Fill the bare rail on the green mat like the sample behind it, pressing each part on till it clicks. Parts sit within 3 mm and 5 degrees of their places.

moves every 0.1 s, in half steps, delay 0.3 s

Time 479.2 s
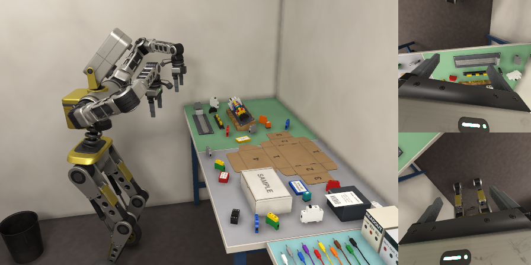C526 R441666641500600500485500401110e424624572 L464661716500600500515500599110e410609763

hold
B500500506
B500500520
L500500502 B500500537
B500500551
R500500502 B500500559
R500500502 L498500502 B500500559
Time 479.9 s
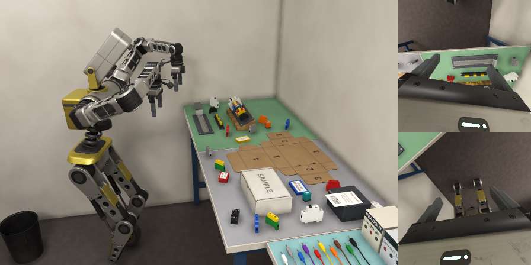C526 R442666644500600500489500401110e426624574 L462661720500600500511500599110e407609764

B500500553
B500500540
L501500498 B500500523
L503500497 B502500504
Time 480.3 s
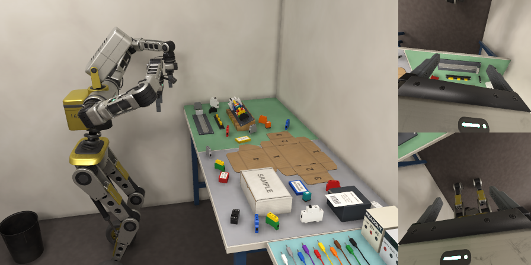C526 R443666661500600500508500400110e442624590 L448661739500600500492500600110e384610773

R501500496 B508500487
B518500472
L505500497 B527499458
B535498446
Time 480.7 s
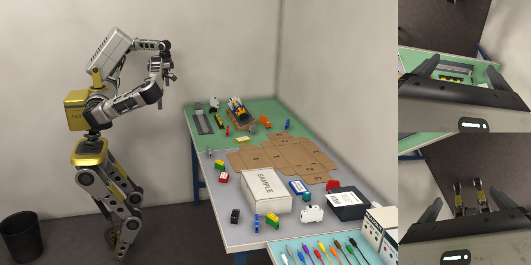C526 R443666664500600500512500401110e445623594 L445661742501600500488500599110e379610773

B541498438
R500500498 B544497433
B545497430
L500500498 B544497431
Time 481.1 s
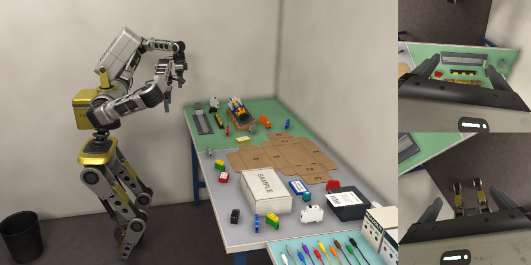C526 R456666653500600500498500400110e447624584 L470660730500600500502500600110e405609770

B541497436
B535498445
B528499456
B520499469
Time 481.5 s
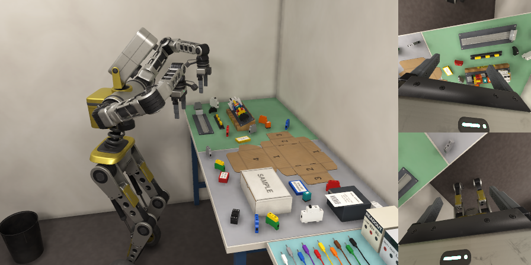C526 R474666629500600500474500403110e449624563 L506661701500600500526500597110e457609754

B511500483
R498500502 L497500505
hold
hold
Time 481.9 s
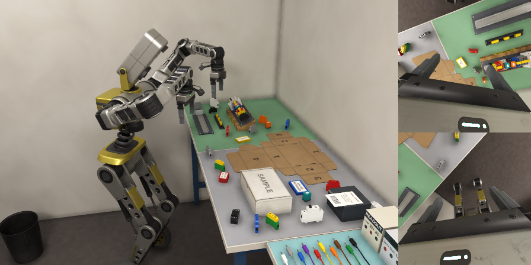C526 R480666618500600500465500406110e449624555 L519661686500600500535500594110e474609745

hold
L502500498
hold
hold
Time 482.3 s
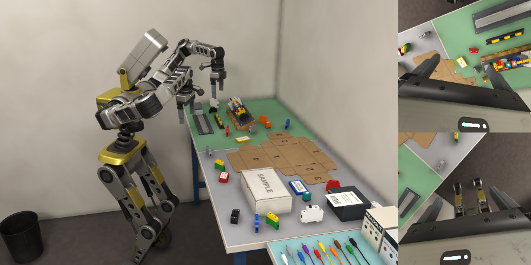C526 R480666619500600500465500406110e449624555 L518661687500600500536500593110e475610745

E509500
E532499
E563498
E586497
E590497
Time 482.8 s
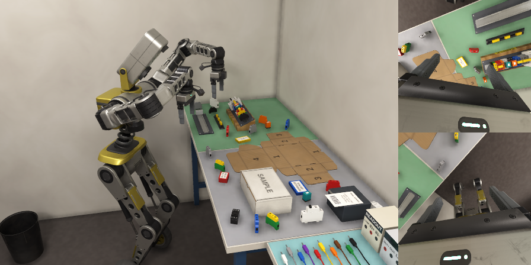C526 R480666619500600500465500407110e449624555 L518661687500600500536500593110e475609744

E571497
hold
hold
hold
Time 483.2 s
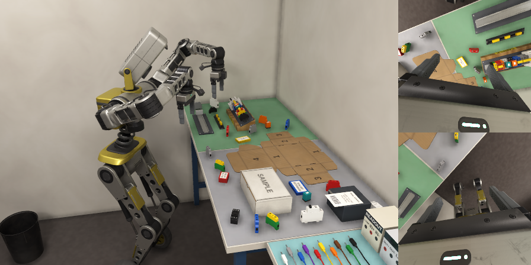C526 R480666619500600500465500407110e449624555 L518661687500600500536500593110e475609744

hold
hold
hold
hold
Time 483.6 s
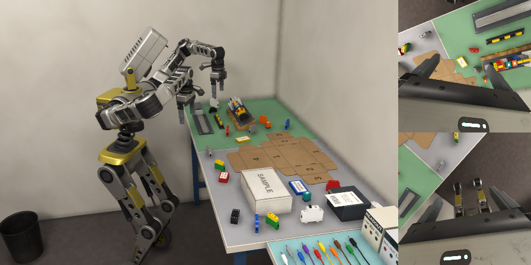C526 R480666619500600500464500407110e449624555 L518661687500600500536500593110e475609744

hold
L501500504
L501498511500498500500
L501498517501496498500
L500498523501494498500e486498513
L499498531501492498500e481498515
L500496535501492498500e477502520
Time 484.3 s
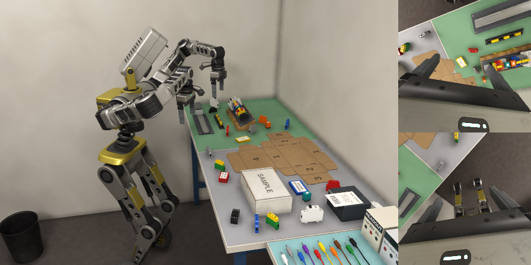C526 R480666619500600500465500407110e449624555 L519660688500600500535500594110e475610745

L498498541501490498500e476506524
L497500545501490498500e473510528
L494502548501490498500e471512529
L492504550499488498500e470516533
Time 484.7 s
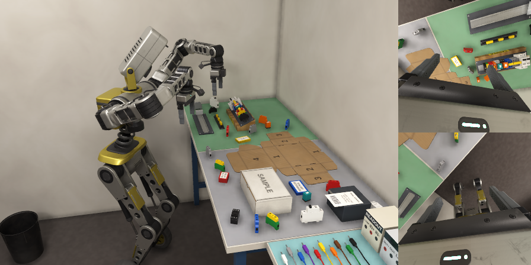C526 R480666619500600500465500407110e449624555 L518660697502600500528499596110e469611750

L490508549498488499500e470520533
L488512549498490501500e470524533
L486516546496490501500e470528533
L484520541495490503500e471534533
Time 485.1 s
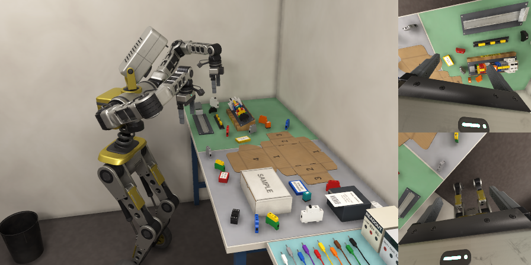C526 R480666619500600500465500407110e449624555 L517660706504600499521500598110e464613756

L481524536494494505500e476538531
L481528528493496504500e479542527
L482532520493498504500
L482534511493500504500
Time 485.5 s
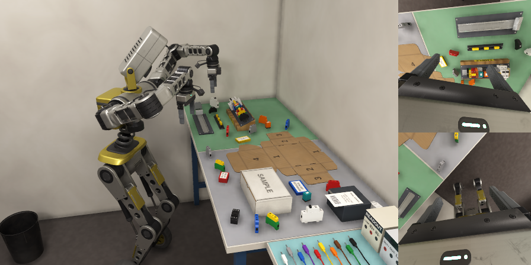C526 R480666619500600500465500407110e449624555 L512665717502600495513505599110e456622764

L482534503493502504500e495548517
L483534495493506504500e502554515
L485534487494510505500e510550509
L485532481494512505500e515548505
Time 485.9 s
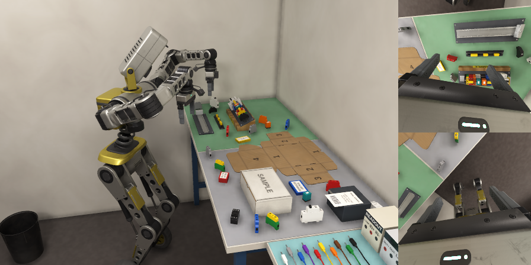C526 R480666619500600500465500407110e449624555 L509672719500599489512511599110e453630768

L486528475494512505500e518544501
L488526469497514503500e526542497
L489522466498518501500e529536494
L492518464498520499500e530526490
